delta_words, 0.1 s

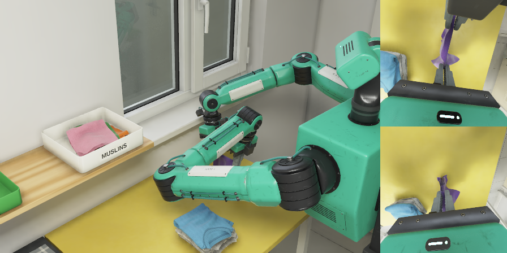R 101 974 1526, 14 98 -16, 74 0 67, 8. L 170 973 1446, -14 98 15, 75 1 66, 4. Base. Camera 1907, 0 49 87, 100 0 0

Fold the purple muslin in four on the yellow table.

R left 9 up 4 near 6 tipaway 0 close 4 L left 8 up 3 near 6 tipaway 0 open 2 B500500500
